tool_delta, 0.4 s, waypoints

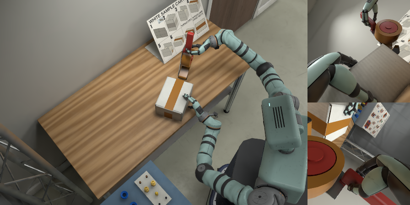R 147 1166 990, -91 26 33, -36 -9 -93, 16, tips 14 24 104, 18 53 105, 4 53 105. L 141 1354 769, -62 45 65, 31 89 -32, 78, tips 13 6 105, 18 -85 106, 3 -85 105. Base. Camera 1419, -3 87 49, 100 4 0

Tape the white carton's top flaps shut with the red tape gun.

R503512501500500503485t498525489i499483493m500492497 L500504503498500500485t500500499i500512502m501510501 B500500500
